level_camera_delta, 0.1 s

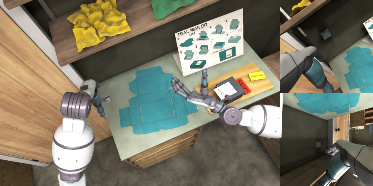R 103 833 460, -33 -70 63, -90 44 2, 119, tips 21 -14 152, 30 130 154, 6 130 155. L -306 802 363, 0 100 0, 29 0 -96, 119, tips 22 14 152, 30 -130 154, 6 -130 154. Base. Camera 1200, -13 90 42, 99 15 0

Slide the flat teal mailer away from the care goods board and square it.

R521501515467503533500t500500500i500500500m500500500 L500500500 B500500500
